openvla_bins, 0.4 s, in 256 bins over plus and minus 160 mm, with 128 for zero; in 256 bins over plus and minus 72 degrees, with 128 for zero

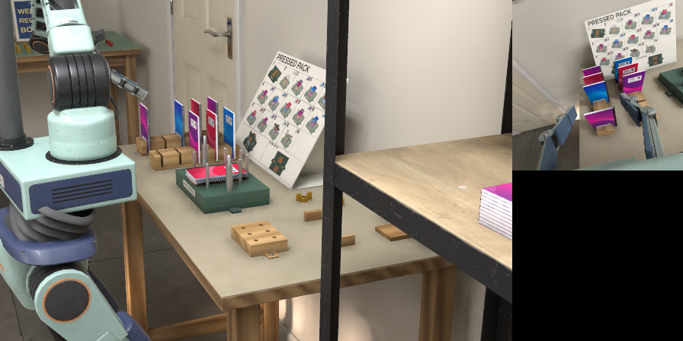R -326 -220 2167, 76 44 48, 38 29 -88, 95. Camera 662, 0 -95 -32

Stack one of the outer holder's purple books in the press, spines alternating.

125 136 135 128 128 126 176
